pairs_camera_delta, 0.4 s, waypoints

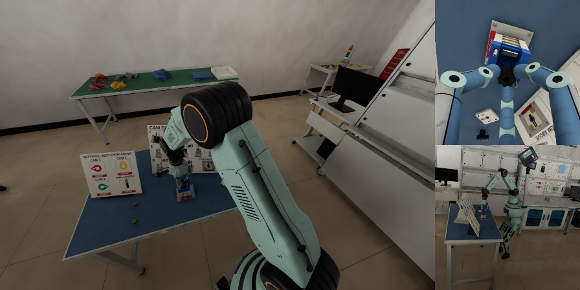R -179 182 733, -1 74 67, -3 -67 74, 20, tips 0 -19 147, 16 8 146, -16 9 146. Base. Camera 748, 0 -74 -68

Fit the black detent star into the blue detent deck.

position x=+0 y=+4 z=+4 grip=-15 thumb thumb_x=+0 thumb_y=+6 thumb_z=-2 index index_x=-7 index_y=-5 index_z=-4 middle middle_x=+8 middle_y=-4 middle_z=-4 | base forward=+0 left=+0 turn_left=+0.0
